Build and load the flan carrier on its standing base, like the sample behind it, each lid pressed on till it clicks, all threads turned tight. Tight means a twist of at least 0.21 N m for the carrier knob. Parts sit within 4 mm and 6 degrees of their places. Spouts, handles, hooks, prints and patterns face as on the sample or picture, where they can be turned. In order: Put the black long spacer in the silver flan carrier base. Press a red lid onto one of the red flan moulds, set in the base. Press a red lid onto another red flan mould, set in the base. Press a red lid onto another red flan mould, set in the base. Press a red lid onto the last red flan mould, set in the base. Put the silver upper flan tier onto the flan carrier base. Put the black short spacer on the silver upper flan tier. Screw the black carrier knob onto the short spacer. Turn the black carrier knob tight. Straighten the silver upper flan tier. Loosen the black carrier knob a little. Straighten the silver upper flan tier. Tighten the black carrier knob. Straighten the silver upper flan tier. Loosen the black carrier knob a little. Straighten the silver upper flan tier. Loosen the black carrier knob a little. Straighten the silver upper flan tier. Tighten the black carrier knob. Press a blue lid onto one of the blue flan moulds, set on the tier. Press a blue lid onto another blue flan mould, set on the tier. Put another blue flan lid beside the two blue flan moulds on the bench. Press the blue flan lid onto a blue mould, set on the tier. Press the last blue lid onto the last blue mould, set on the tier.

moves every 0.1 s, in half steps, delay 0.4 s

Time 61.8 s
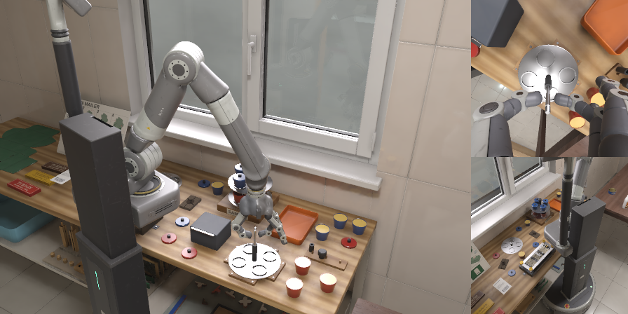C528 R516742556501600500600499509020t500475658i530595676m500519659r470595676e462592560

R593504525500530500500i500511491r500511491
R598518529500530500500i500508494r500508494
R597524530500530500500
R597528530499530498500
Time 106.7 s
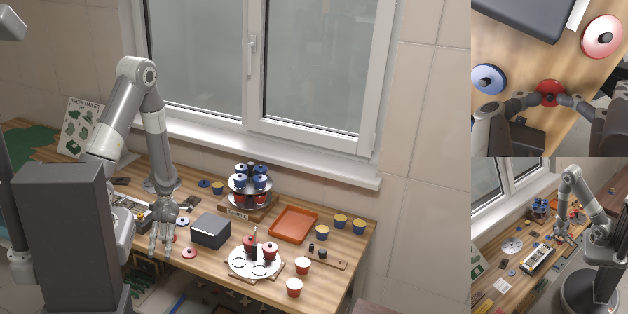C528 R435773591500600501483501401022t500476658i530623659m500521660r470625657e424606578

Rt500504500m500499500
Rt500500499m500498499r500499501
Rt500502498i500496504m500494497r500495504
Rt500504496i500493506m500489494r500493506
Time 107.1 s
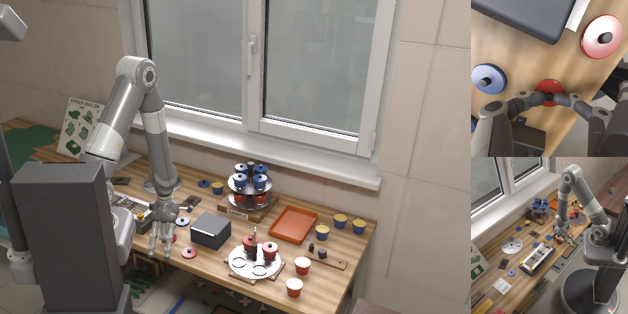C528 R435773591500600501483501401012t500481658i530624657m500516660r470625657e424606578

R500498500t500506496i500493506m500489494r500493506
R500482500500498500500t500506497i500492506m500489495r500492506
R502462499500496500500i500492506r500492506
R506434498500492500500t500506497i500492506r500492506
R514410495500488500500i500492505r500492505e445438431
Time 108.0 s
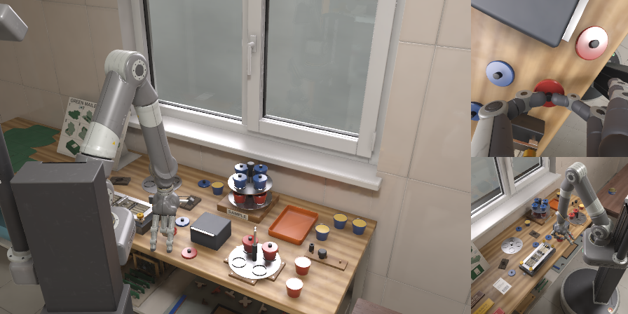C528 R436762591500600501488501401008t500482657i530611668m500513659r470611668e418600572

R580438471498486501500
R589452470498486501500i500495502r500499500
R594466466498486501500
R599476463499486498500
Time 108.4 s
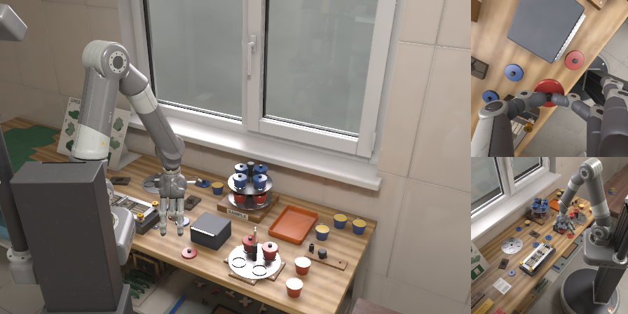C528 R445742587500600501498501400008t500482657i530600674m500513659r470601674e410588553

R599482463499486498500r500498501
R600486465500486500500
R600486465500486500500
R600486465499486498500
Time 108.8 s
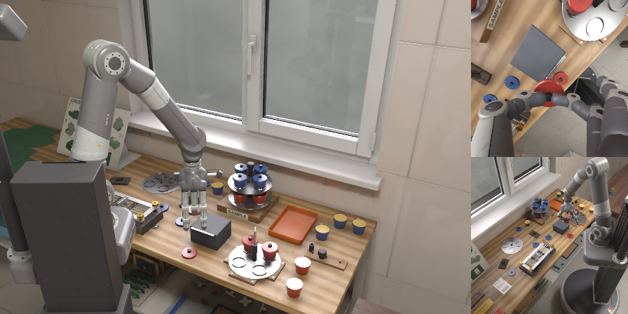C528 R465732580499600501509501400008t500482657i530595676m500513659r470598675e412586545

R597486464499486498500
R597486464500486500500
R599486463500488500500e554524494
R599488463500488497500e555526491
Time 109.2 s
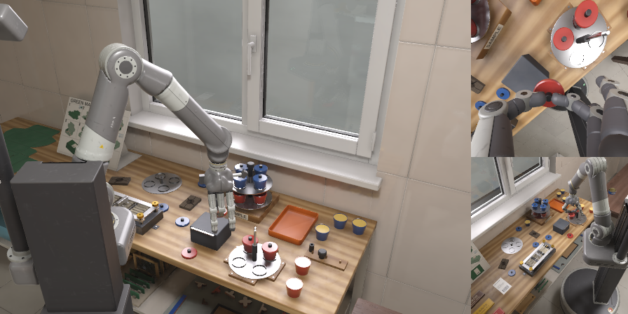C528 R487729572499600501520501402008t500482657i530595676m500513659r470597676e421589546

R598486466500486497500e554528494
R598486466499486498500e557530494
R600490465500486500500
R599496463502486499500
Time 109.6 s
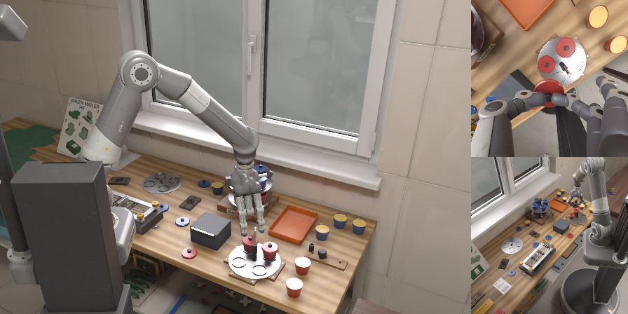C528 R509726564499600500530501405008t500482657i530595676m500513659r470596676e433594546

R599508463500486497500
R595520465499486498500
R588540468500486500500
R577560473502486499500
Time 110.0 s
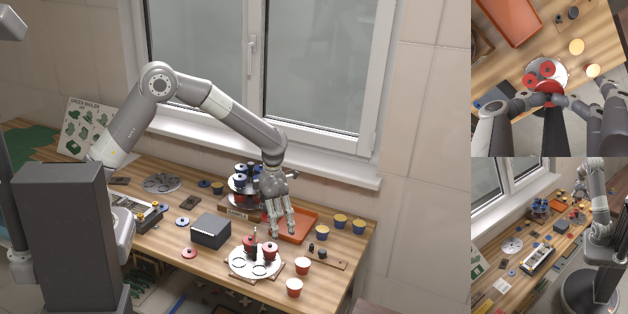C528 R530723556499600500541501409008t500482657i530595676m500513659r470596676e446601544

R555576481500486497500
R534582489500488497500
R515566494500492497500
R504542499500494497500
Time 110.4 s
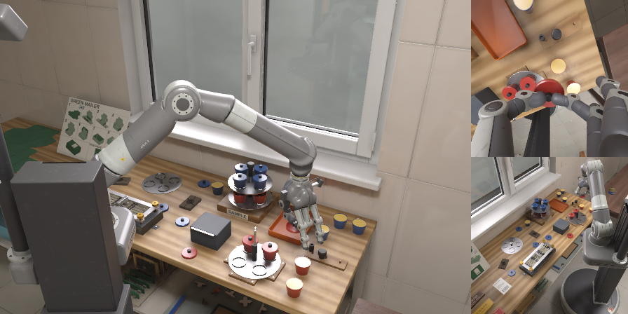C528 R551730548498600500550501414008t500482657i530595676m500513659r470596676e462614542

R498518501
hold
hold
hold
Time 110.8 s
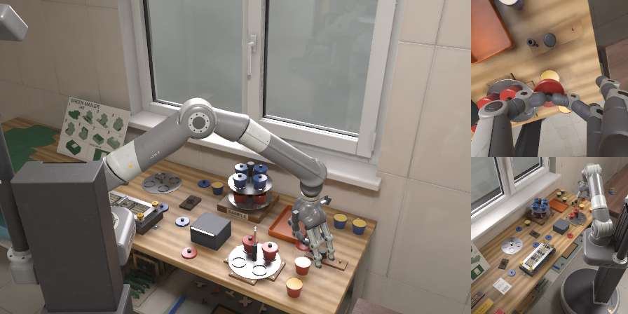C528 R557745545498600500557501418008t500482657i530595676m500513659r470596676e472627541

R500518500
R500538500499500498500
R502556499
R502558499
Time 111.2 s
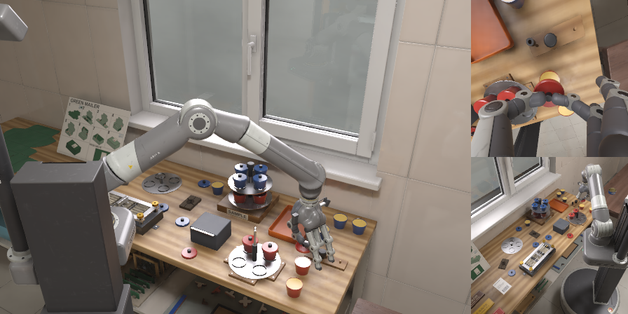C528 R557746546499600500558501419008t500482657i530595676m500513659r470596676e472627541

R499550498
R499532498500500497500e510514493
R500520500
R500516500
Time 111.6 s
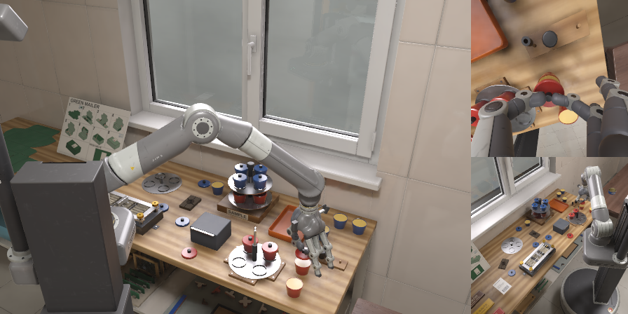C528 R557756545500600500558500419008t500482657i530595676m500513659r470596676e474631542

R498510501
hold
hold
R498510501t500508497i500501500m500487493
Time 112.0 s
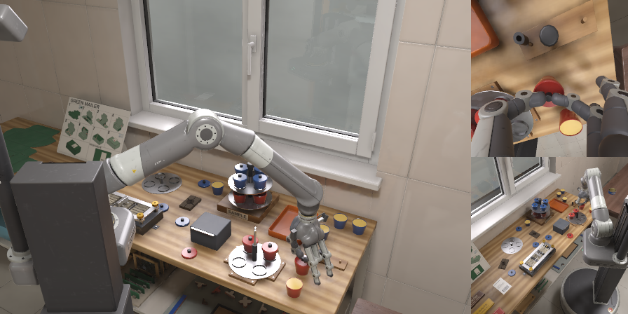C528 R557762545501600500558500419008t500482657i530595676m500513659r470596676e477635541

R500518500t500512494i500502499m500480488r500501499
R500526500t500514493i500501500m500478487r500500499
R498532501r500499500
R498532501t500514493i500499500m500478487
Rr500499501
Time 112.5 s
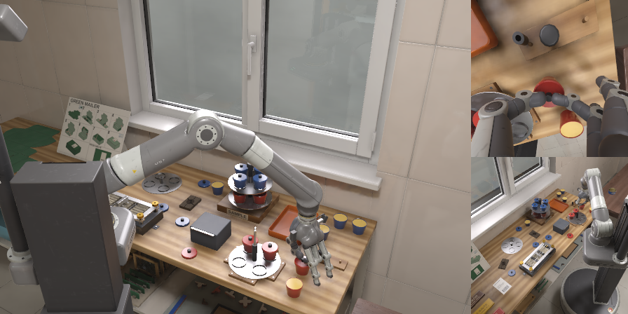C528 R557763545501600500558499419007t500482657i530595676m500513659r470596676e477636541

R500532500
hold
R500528500
R500514500
R497496500
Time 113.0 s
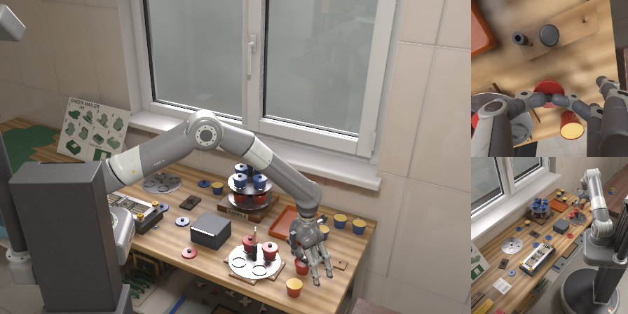C528 R557764545502600500558499419007t500483655i530595676m500514658r470596676e477637541

R488466494498502501500
R476438483500506500500
R457428467500506500500
R441436451500508500500
R432444445501508502500
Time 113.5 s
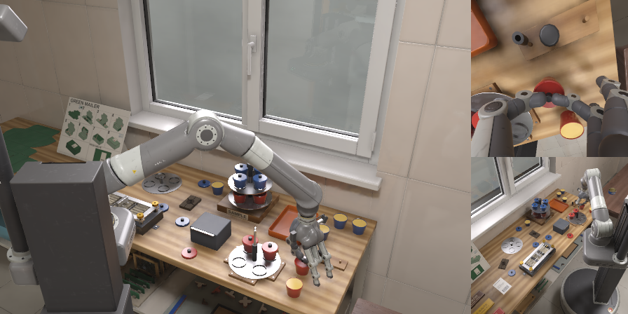C528 R557764545501600500558500419007t500483656i530595676m500514659r470595676e477636541

R428446446501508502500
R422446455500508503500
R421444467498508501500e436434481
R420440490498508501500e430436488
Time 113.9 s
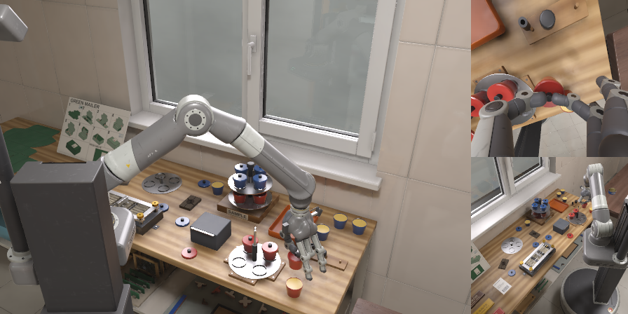C528 R549750539501600500554499416007t500483657i530595676m500514659r470595676e469621539

R421438509500508503500
R425442533500508503500
R430446554500508503500
R436456566500508503500
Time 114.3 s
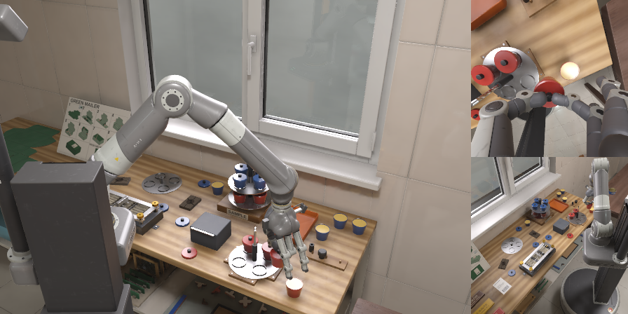C528 R532739529502600500549499413007t500483657i530595676m500514659r470595676e455606534

R440472571500508503500
R446508567500508503500
R456544555500506500500
R472572537500506500500
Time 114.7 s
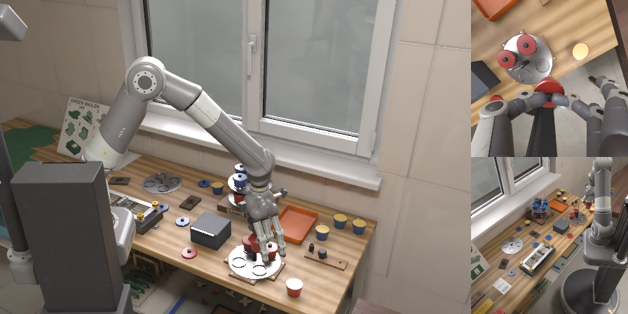C528 R516726535501600500543500410007t500483657i530595676m500514659r470595676e438594534

R485580520501506502500
R494564509501506502500
R498538501
R499516498
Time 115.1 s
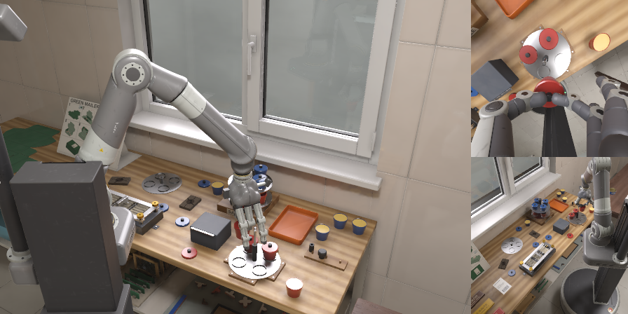C528 R504727549501600500538499407007t500483657i530595676m500514659r470595676e431591539

hold
hold
hold
R501518502
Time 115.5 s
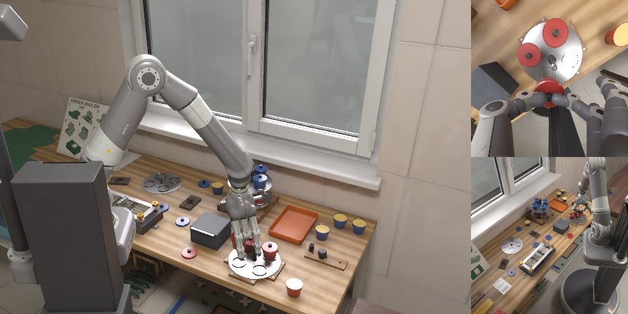C528 R502741552500600500534500406007t500483657i530595676m500514659r470595676e439596544

R501540502i500499501m500477485r500499500
R501558502e541528506
R500560500
R499548498
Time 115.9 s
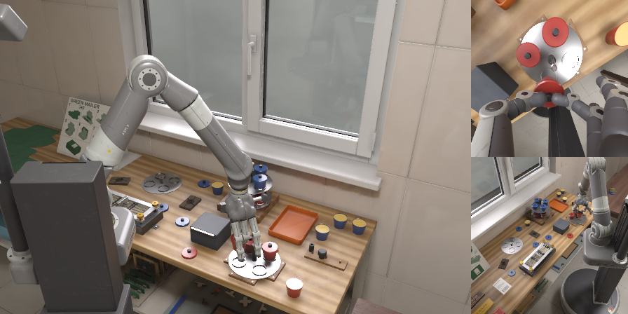C528 R502742552500600500534500406007t500483657i530595676m500514659r470595676e439596544

R500532500
R500522500
R500516500
hold
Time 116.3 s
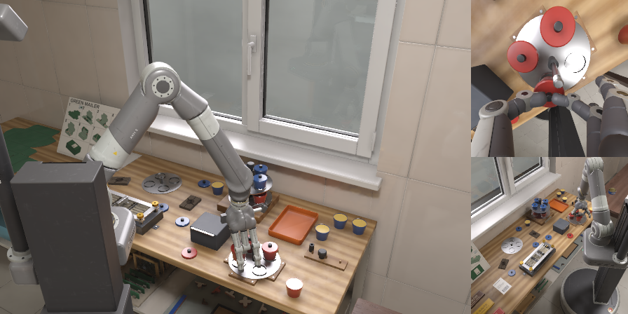C528 R502754552500600500534500406007t500483657i530594677m500514659r470594677e447602545

hold
hold
R500500500
R500502500t500510495m500482490
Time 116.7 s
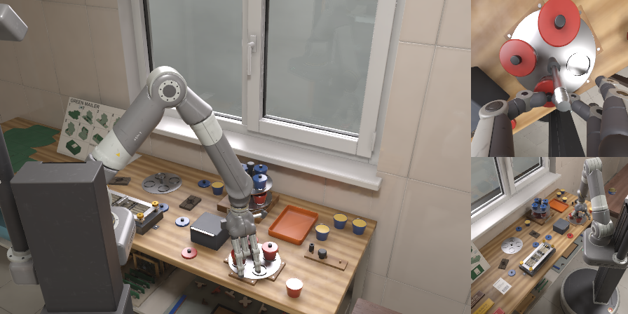C528 R502759552500600500534500406007t500483657i530594677m500514659r470594677e451605546

R500500500t500503498m500493497
Rt500499500m500501500
R500500500t500498500m500502500
R500496500t500497500m500503500
R500484500t500496500m500504500
R494470499t500494500i500515492m500506500r500515492
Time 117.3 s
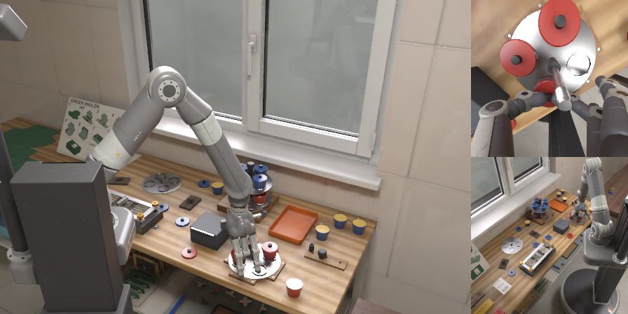C528 R502759552500600500534500406007t500483657i530594677m500514659r470594676e451605546

R469464497500496500500t500496500i500519489r500520489
R442468494500490500500t500498501i500519488r500522486
R417480492500488500500t500499501i500516489r500516488
R402492495501488502500i500511492r500511492
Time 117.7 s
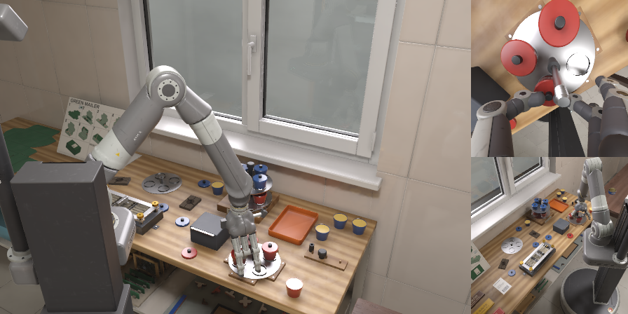C528 R502758552500600500534500406014t500480657i530594677m500517660r470594676e450604546

R399498509500486503500i500508494r500507495
R401500525498486501500
R408500547498486501500r500501499
R419502562500486500500i500501499
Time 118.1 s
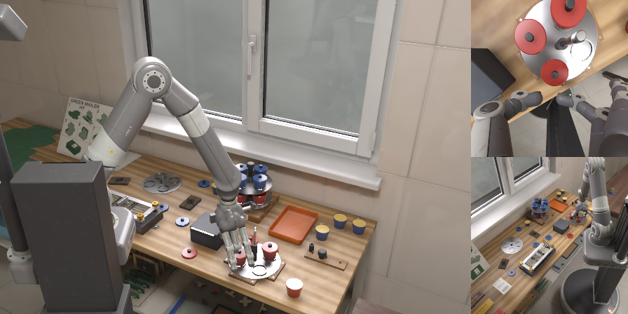C528 R491751551501600500540500408022t500476658i530616664m500522660r470617663e440597544

R430512568501488502500i500501499
R441522563501488502500
R463528541500492503500
R482528520501494502500
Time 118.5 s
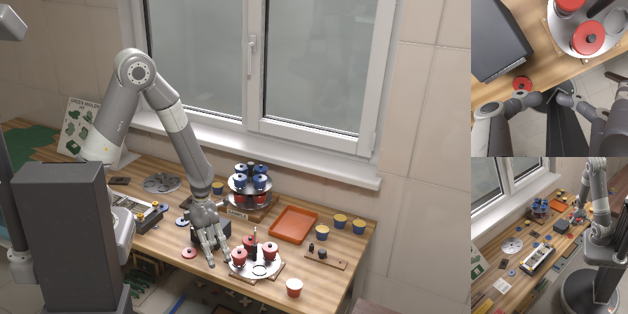C528 R469751557501600500549500413023t500475658i530624658m500522660r470624658e429592545

R495516506
hold
hold
R502500499
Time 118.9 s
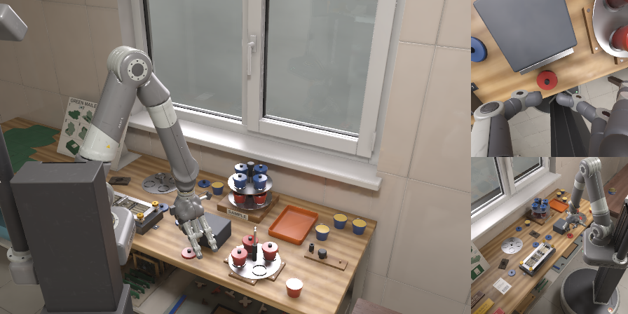C528 R457755569500600499556499417023t500475658i530625657m500522660r470625657e426593554

R502504499
R500516500
R500530500
R502546499498500501500
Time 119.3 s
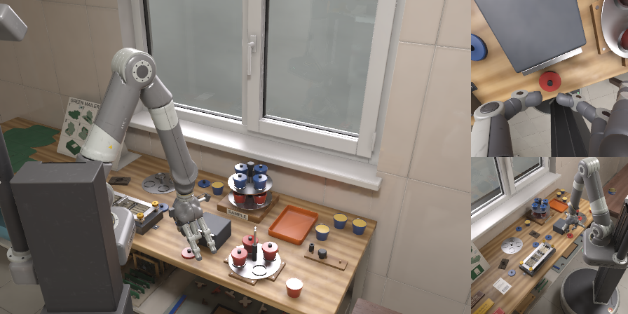C528 R456757570500600500558500418023t500475658i530625657m500522660r470625657e428594554

R502554499
R501548502
R500536500
R499524498
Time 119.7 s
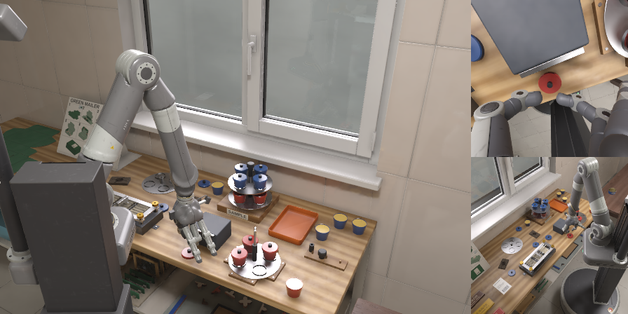C528 R456761570500600500558500418023t500475658i530625657m500522660r470625657e432597556

R500516500
R501508502
R500504500
Rm500500501
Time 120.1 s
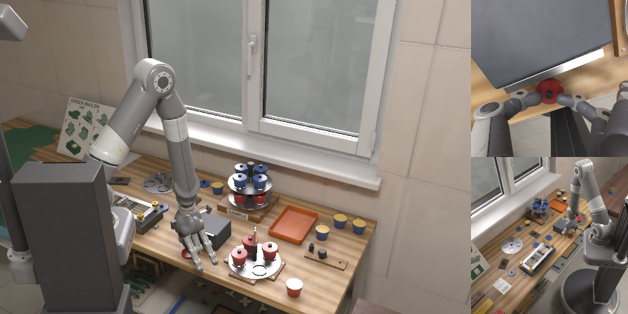C528 R456771570499600500558500418023t500475658i530625657m500522660r470625657e441605561

hold
Rt500504501m500497501
Rm500496501
Rt500504500
Rt500504500m500495500
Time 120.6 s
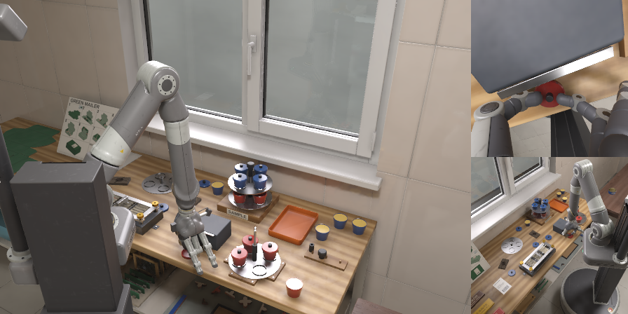C528 R456773570500600500558500418023t500476657i530625657m500522659r470625657e443606562

Rm500495500
Rt500503500
Rt500503500m500499500
Rt500503500m500501500
Rt500504500
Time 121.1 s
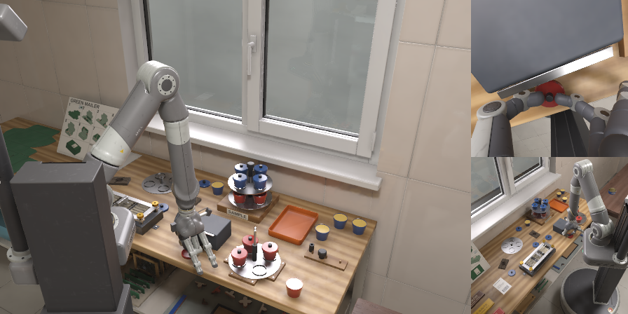C528 R456773570500600500558500418016t500479658i530625657m500519660r470625657e443606562

hold
Rt500504501
Rt500499500i500499500m500498500r500499500
Rt500501498i500496504m500493497r500496504
Rt500504497i500493506m500489495r500493506
R500500500t500505497i500492506m500489495r500492506
R500484500t500505498i500490508r500492506
R503464498499498498500t500506498i500494505r500492506
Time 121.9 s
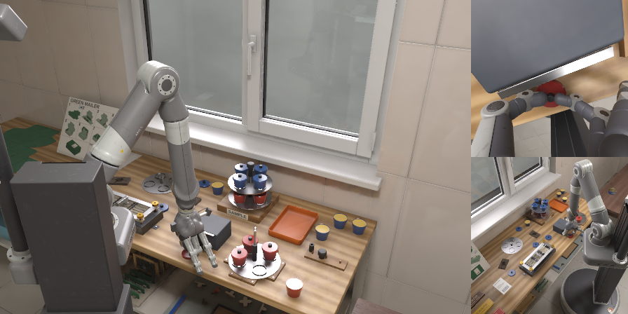C528 R456773570500600500558500418011t500484658i530624657m500518660r470624657e443606562

R510438490499494498500i500497502m500491496r500492505e452452463
R519420482500490500500i500498501r500492505e444442441
R538420464500490500500t500506497i500498501m500490496r500492505
R554434452500490500500i500496502r500492505
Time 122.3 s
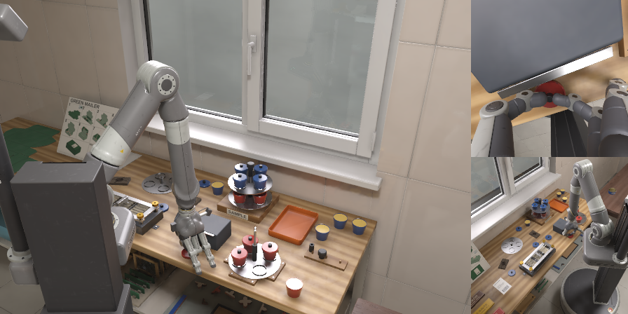C528 R456772570500600500558500418008t500484657i530612667m500515658r470615664e442605561

R566456441498490501500i500495503r500492505
R575472433498488501500i500495503r500494503
R578486433498488501500i500495503
R579494435500490500500
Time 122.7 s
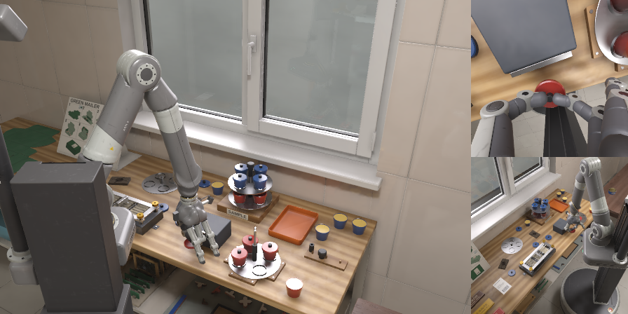C528 R461756565501600500562500422008t500484657i530608670m500515659r470606671e431594550

R581496438500490500500r500497501
R585496440500490500500
R588498448499490498500
R591498451499490498500
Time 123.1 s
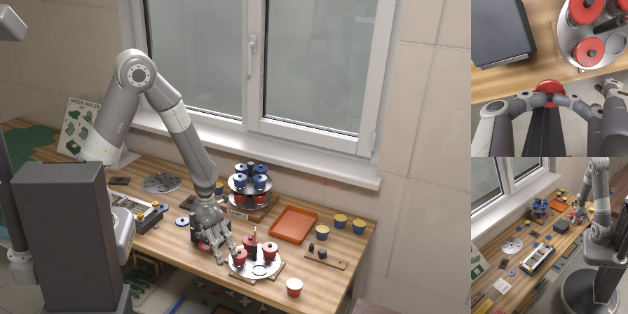C528 R476749552500600500569500428008t500484657i530602673m500515659r470598675e433592539

R591496456499488498500e547526472
R593496459500488500500
R596496462500490500500
R598498469499490498500
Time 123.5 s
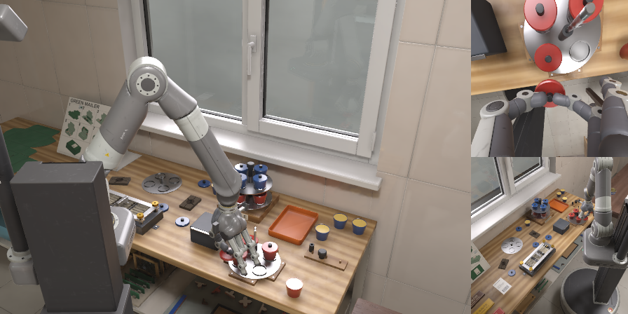C528 R495748539500600500575500433008t500484657i530601674m500515659r470595676e442596533

R599498470499490498500
R599496470499488498500
R594496474500490497500
R587496478500492497500
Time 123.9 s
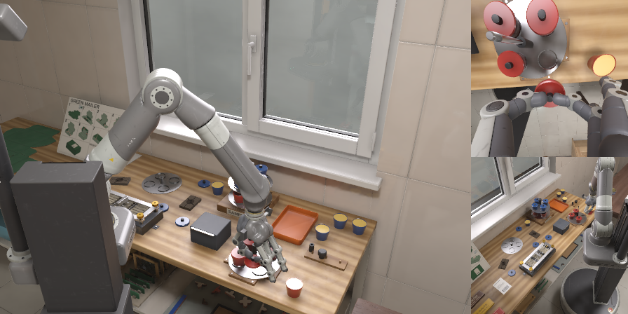C528 R516748529499600500580501440008t500484657i530601674m500515659r470595676e453603527

R565498484499492498500
R539500490
R517498496
hold
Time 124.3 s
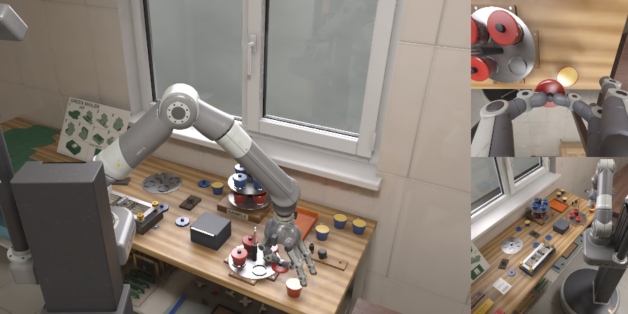C528 R537747523499600500585500447008t500484657i530601674m500515659r470595676e463612524

hold
hold
R497518500502500499500
R497538500e512518489
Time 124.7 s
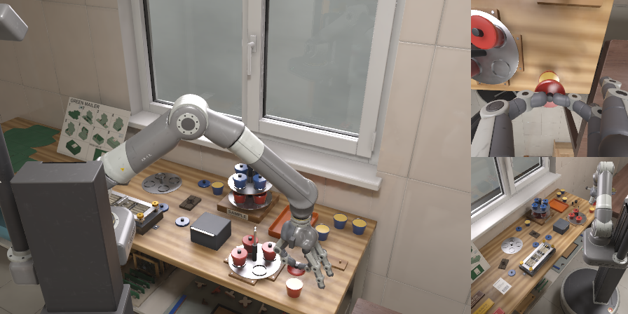C528 R547747520500600499587500450008t500484657i530601674m500515659r470595676e468618523

R496554501e519528489
R498558501e521530495
R498548501e519526499
R500532500
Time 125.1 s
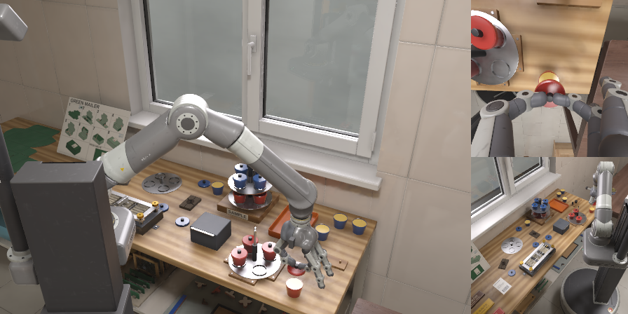C528 R547748520500600500586500450008t500484657i530601674m500515659r470595676e469618523

R499520498
R497516500
R498510501
hold
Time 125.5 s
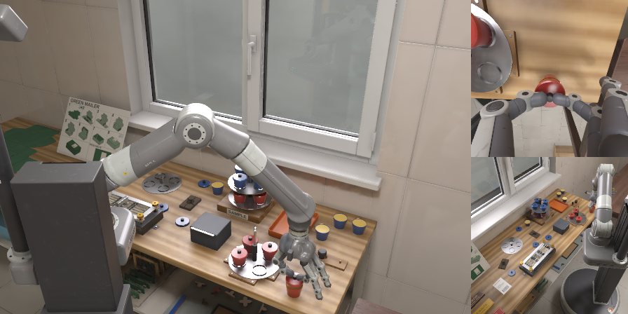C528 R547760520500600500586500450008t500484657i530601674m500515659r470595676e473625521

hold
R500508500t500507496m500487493r500501500
R500514500t500512494i500501499m500480488r500502499
R500518500t500513493i500500499m500478487r500501500
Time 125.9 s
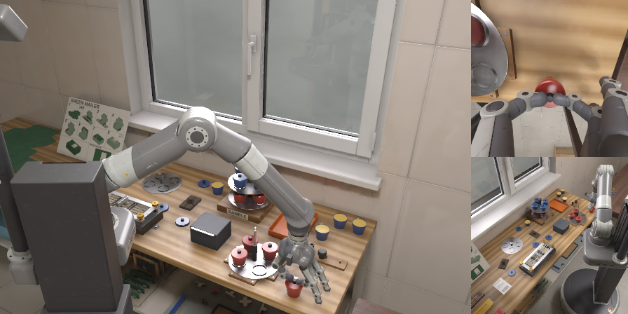C528 R546763520500600500586500450007t500484657i530601674m500515659r470595676e474626521

R500524500i500499500r500499500
R498528501t500514493i500497501
R498532501i500495502
R498534501
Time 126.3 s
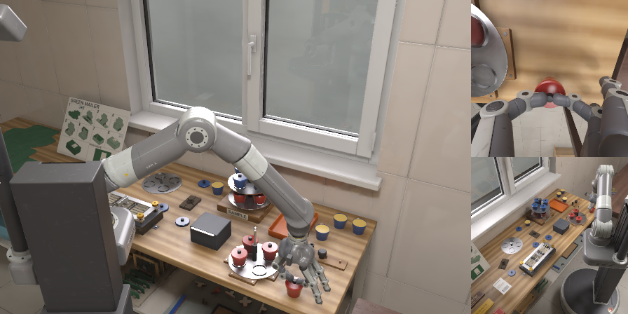C528 R547764520501600500586499450007t500484656i530601674m500515659r470596676e474627521

hold
hold
R500516500
R498494501500498503500
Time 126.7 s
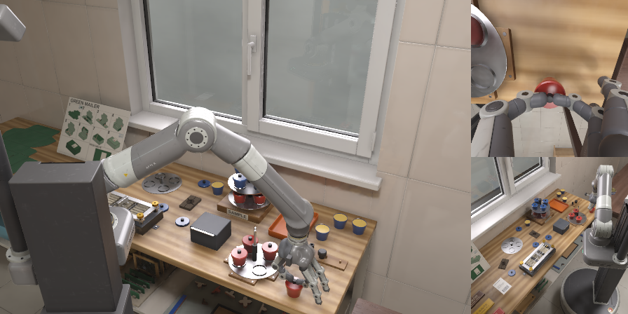C528 R547764520501600500586499450007t500484655i530597675m500515658r470595676e475627521

R490460507501488502500
R481426515500478500500
R462418529500470500500
R443436544500466500500
R433454554500466500500
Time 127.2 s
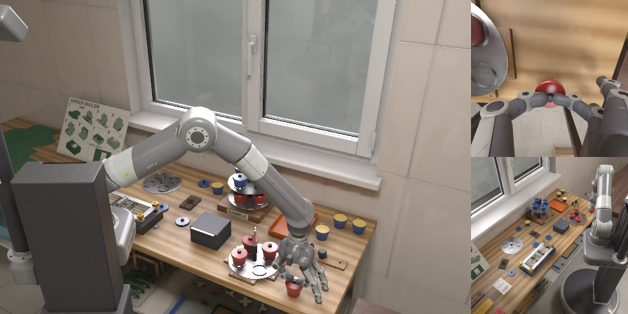C528 R546763520500600500587500451007t500485657i530596676m500515659r470595676e474627522

R428464558498466501500
R428472558500466503500
R435480553500470503500
R451488539500478503500
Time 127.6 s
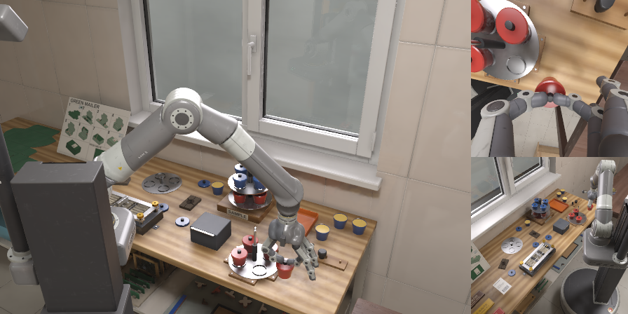C528 R537747528501600501596499473007t500485657i530596676m500515659r470595676e464614523

R470494523501486502500
R488498511
R497500502
hold
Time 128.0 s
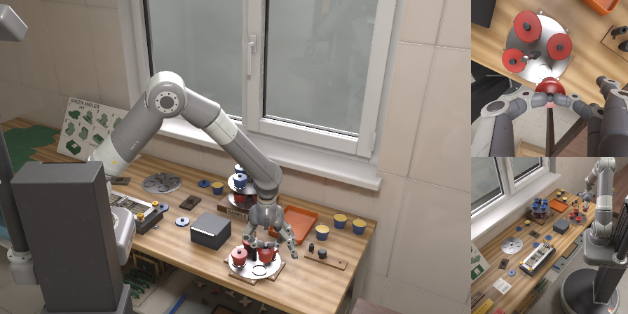C528 R522742540500600500600500496007t500485657i530595676m500515659r470595676e454604526

hold
hold
R500520500e512510496
R498542501e524520500
R498558501498500501500e532528504
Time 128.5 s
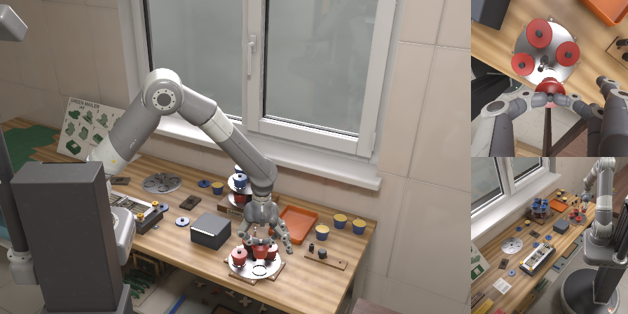C528 R519742542500600501600500500007t500485657i530595676m500515659r470595676e452602527

R500560500
R498550501
R497532500
R499520498
